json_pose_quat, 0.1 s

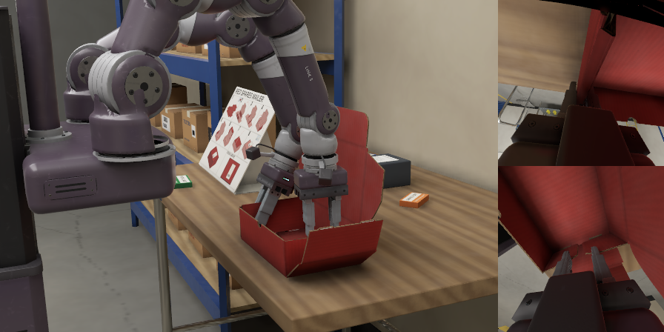R 432 -116 83, 3 0 -100, 98 -19 3, 40. L 394 120 47, -46 1 -89, -3 -100 0, 19. Base. Camera -133 -1180 494, 35 91 -23, 93 -37 -3
{"right": {"position": [0.432, -0.116, 0.083], "rotation": [0.009, 0.772, 0.636, 0.014], "gripper": 0.040}, "left": {"position": [0.394, 0.120, 0.047], "rotation": [0.002, -0.972, 0.015, 0.235], "gripper": 0.019}, "base": [0.000, 0.000, 0.000]}

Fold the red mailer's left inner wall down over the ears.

{"right": {"position": [0.432, -0.117, 0.073], "rotation": [0.005, 0.772, 0.635, 0.010], "gripper": 0.041}, "left": {"position": [0.392, 0.124, 0.038], "rotation": [0.005, -0.967, 0.014, 0.254], "gripper": 0.018}}
